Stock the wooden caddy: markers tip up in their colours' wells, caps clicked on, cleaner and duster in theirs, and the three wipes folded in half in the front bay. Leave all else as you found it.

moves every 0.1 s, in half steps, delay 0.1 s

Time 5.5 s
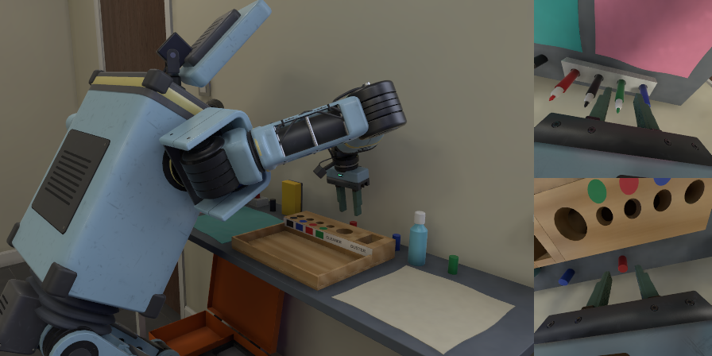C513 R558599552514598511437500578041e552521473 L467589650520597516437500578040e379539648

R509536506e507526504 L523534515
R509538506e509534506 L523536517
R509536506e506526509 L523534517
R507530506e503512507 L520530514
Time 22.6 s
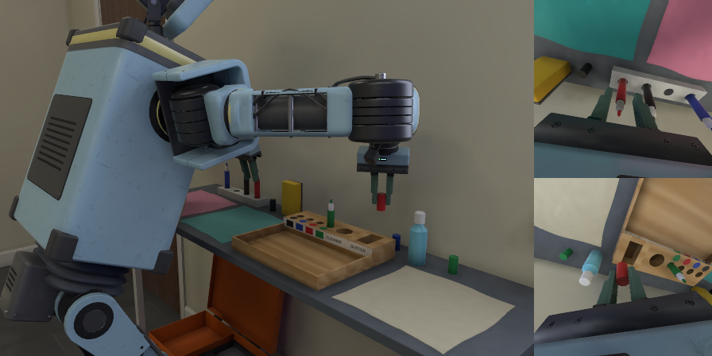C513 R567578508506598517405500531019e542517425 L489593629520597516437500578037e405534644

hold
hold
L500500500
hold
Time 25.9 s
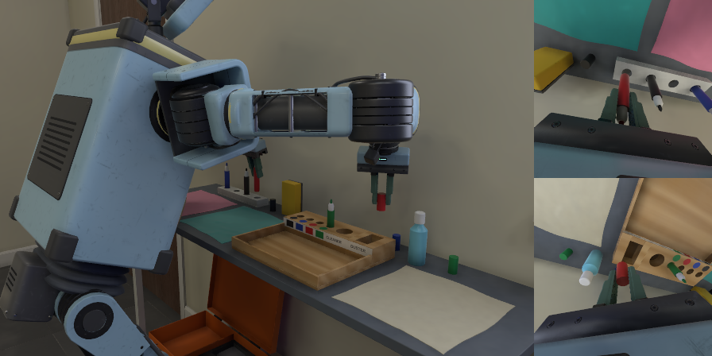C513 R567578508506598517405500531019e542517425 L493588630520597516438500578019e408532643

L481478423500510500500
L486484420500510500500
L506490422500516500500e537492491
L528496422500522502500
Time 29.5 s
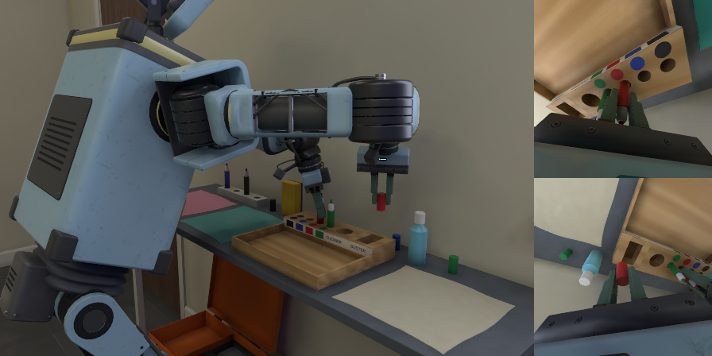C513 R567578508506598517405500531019e542517425 L537598544525597497511500599019e465537595

L500506500
L500502500
hold
hold
L500500498500500500512
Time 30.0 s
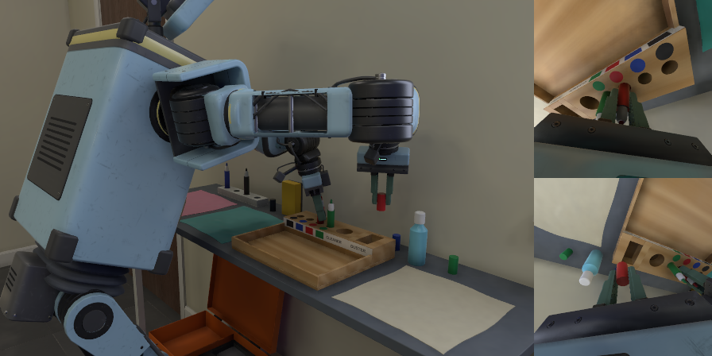C513 R567578508506598517405500531019e542517425 L537599544526597497511500599019e465538595

hold
hold
hold
hold
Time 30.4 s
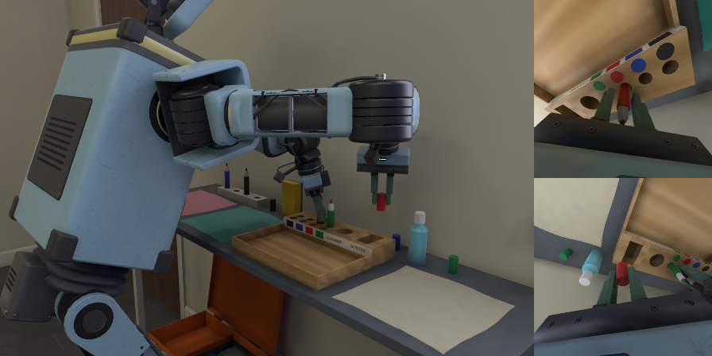C513 R567578508506598517405500531019e542517425 L538599544526597497511500599031e465538595

hold
hold
hold
hold
hold
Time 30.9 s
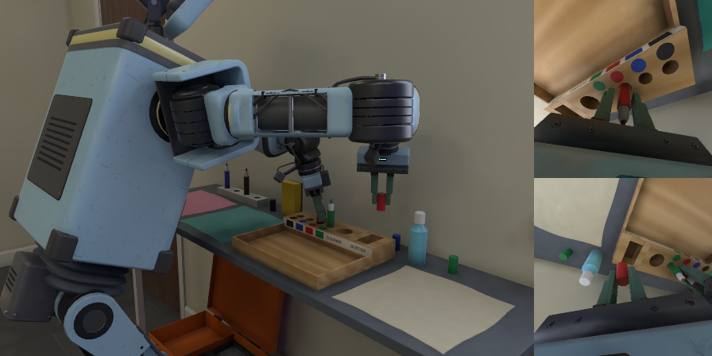C513 R567578508506598517405500531019e542517425 L538599544526597497511500599031e465538595

L500492502
L498484502
L498474500
L498468500
L498460502
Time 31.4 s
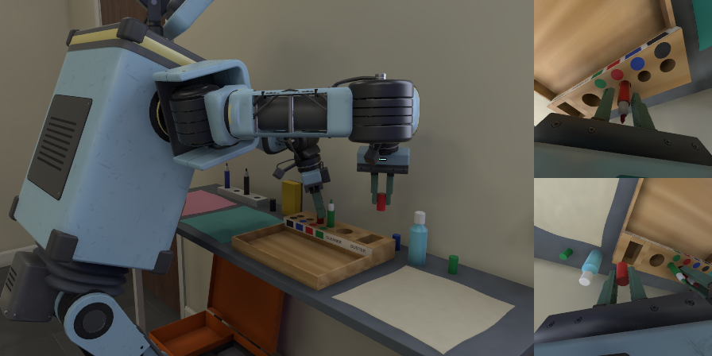C513 R567578508506598517405500531019e542517425 L537596544526597497511500599031e465537596

L495456503
L490454508
L484458517
L475466532500494500500
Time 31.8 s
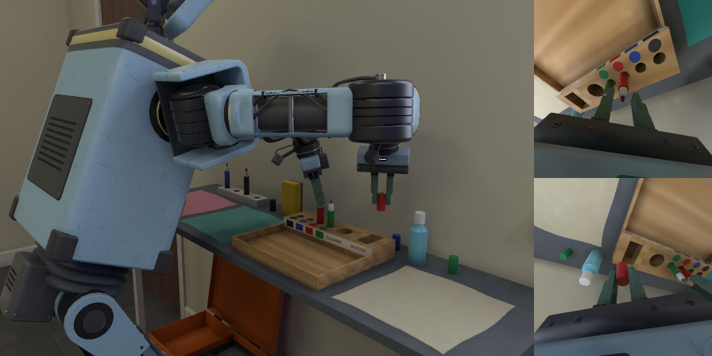C513 R567578508506598517405500531019e542517425 L536587545526597497511500599031e465532598

L466478546500490500500
L457490559500488500500
L453498568500486502500
L451500570500486502500
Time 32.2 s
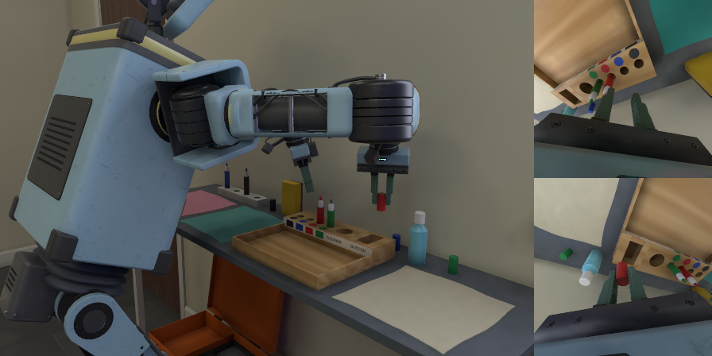C513 R567578508506598517405500531019e542517425 L529581554526596499504500600031e459529609

L449500569500486500500
L449500571500486500500e445508560
L449500571500488500500
L449502571500488502500
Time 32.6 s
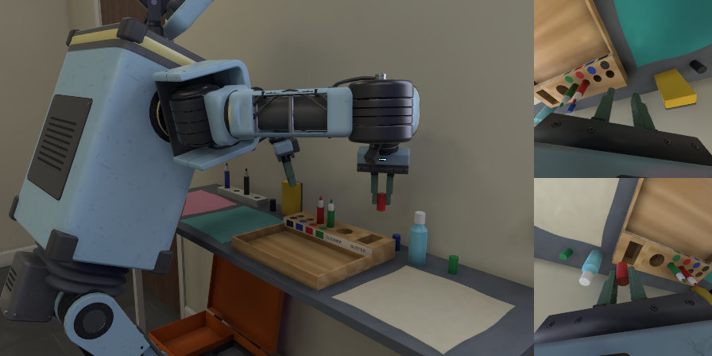C513 R567578508506598517405500531019e542517425 L517581570526597502493500600031e447529623

L451500570500486502503
L451500570500486500500
L451500570500486500500
L449500569500486500500
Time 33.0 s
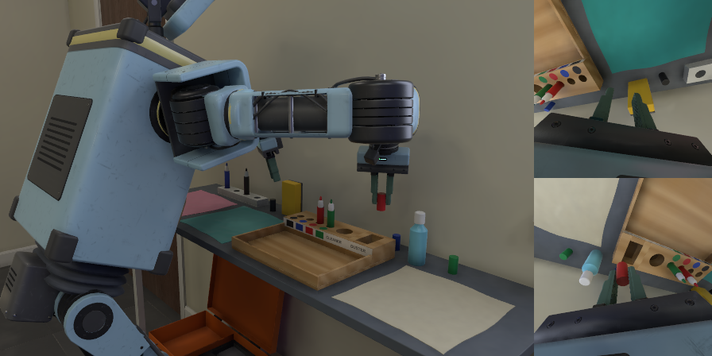C513 R567578508506598517405500531019e542517425 L506581585526597504483500599034e433530633

L449500569500488502500
L451500570500488502500
L451502572502486500500
L449502569502486500500
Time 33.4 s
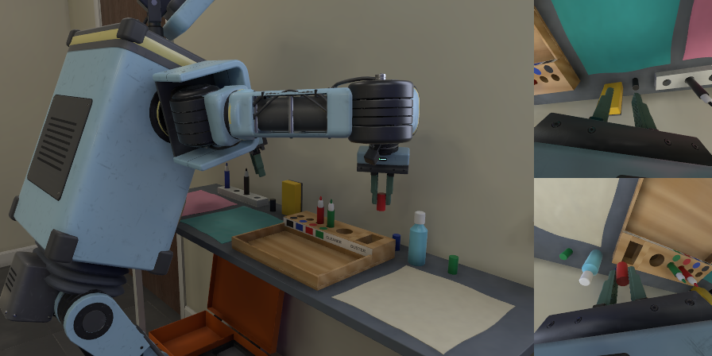C513 R567578508506598517405500531019e542517425 L495581601525597506474501596034e417530641

L449500571500486500500
L449500571500486500500
L449500571500486502503
L449500569500488502500
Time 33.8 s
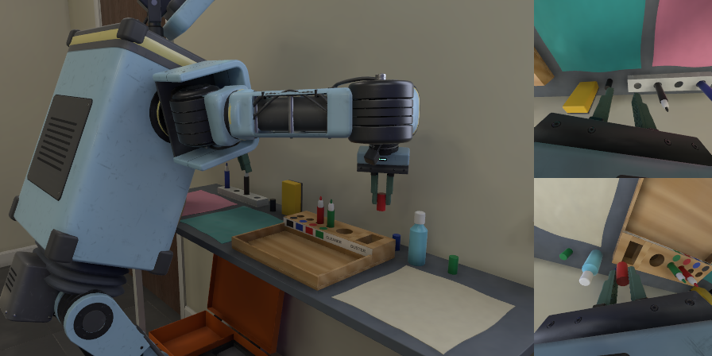C513 R567578508506598517405500531019e542517425 L483581616524597509463500593034e400529645

L451500570500488500500
L451500570500486500500e433488501
L453502572500486500500e437488497
L455506572502486500500e444494495
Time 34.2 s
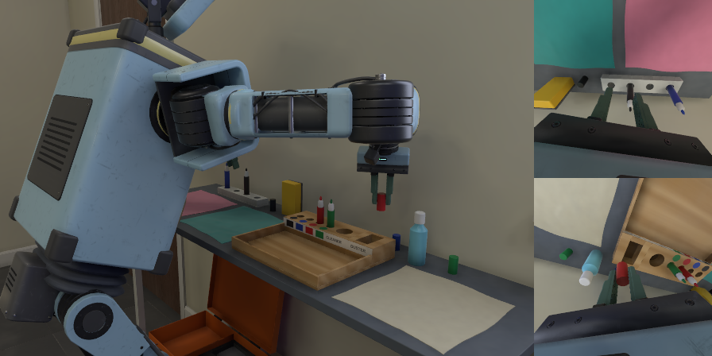C513 R567578508506598517405500531019e542517425 L472581631523597511454500589037e385528646

L461512574502486500500e452498494
R500500500 L466516575500486500500
L471520572500486500500
L476520567500486500500
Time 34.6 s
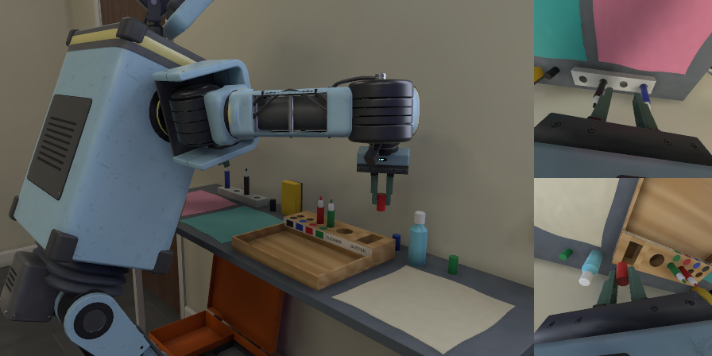C513 R567578508506598517405500531019e542517425 L463584648522597514445500584037e374527644

L484520558500488500500
L495524544500492500500
L506528530502496500500
L512530521
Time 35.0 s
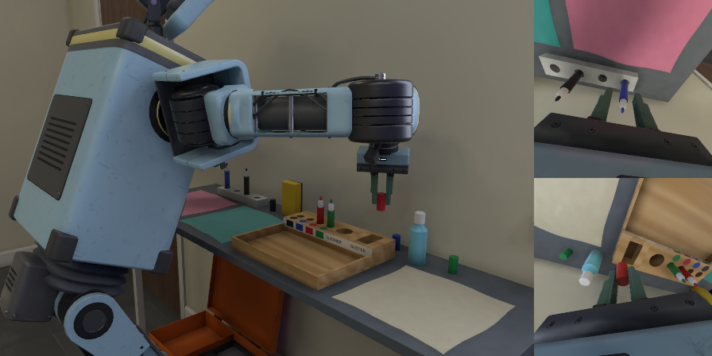C513 R567578508506598517405500531019e542517425 L459589660520597515438501578037e371528644

L515528515
L513520509
L509514506
L505508503
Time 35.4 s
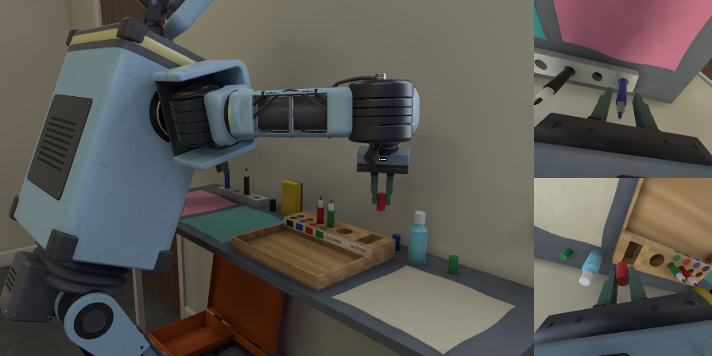C513 R567578508506598517405500531019e542517425 L462594664520597516438500578037e375530644

L502504500
hold
hold
L504506503
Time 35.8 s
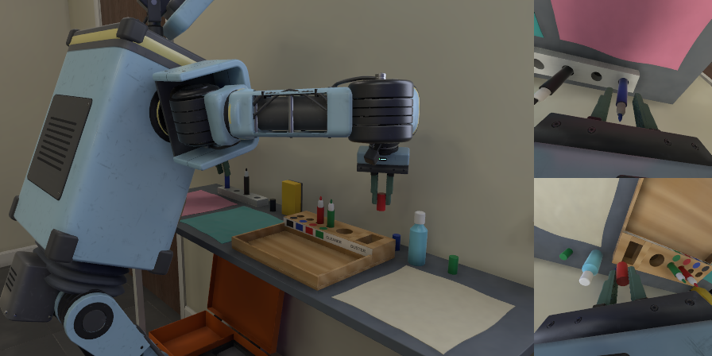C513 R567578508506598517405500531019e542517425 L462596664520597516438500578037e376531644

L507512506500500500497
L511518508
L512520511
L513518509
